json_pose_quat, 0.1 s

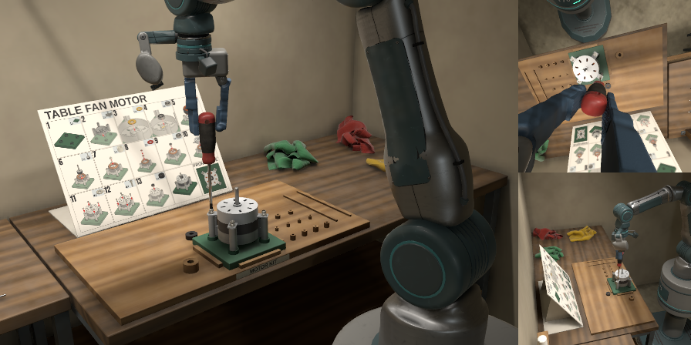R 525 113 272, 2 0 -100, 45 90 1, 31. Base. Camera -441 611 579, 78 -51 -35, -56 -83 -2
{"arm": {"position": [0.525, 0.113, 0.272], "rotation": [0.010, 0.229, 0.973, 0.001], "gripper": 0.031}, "base": [0.000, 0.000, 0.000]}

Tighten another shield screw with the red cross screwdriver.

{"arm": {"position": [0.531, 0.107, 0.270], "rotation": [0.012, 0.486, 0.874, 0.001], "gripper": 0.022}}
